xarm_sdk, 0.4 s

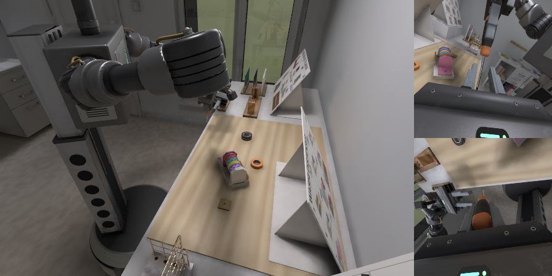R 429 -128 241, 1 51 -86, -50 -74 -45, 29. L 453 -49 184, -45 -89 -3, -87 43 25, 26. Base. Camera 295 -887 641, 13 80 -59, 98 -18 -2
right.set_servo_cartesian([429.0, -127.8, 240.7, -152.6, 14.2, -26.9])
right.set_gripper_position(223)
left.set_servo_cartesian([452.9, -48.8, 184.5, 96.7, -75.5, -33.2])
left.set_gripper_position(201)
base.move(0.0, 0.0, 0.0)

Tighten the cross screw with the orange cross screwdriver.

right.set_servo_cartesian([465.2, -177.2, 266.5, -169.3, 9.4, -54.3])
right.set_gripper_position(116)
left.set_servo_cartesian([455.6, -43.3, 184.3, 96.4, -75.3, -33.1])
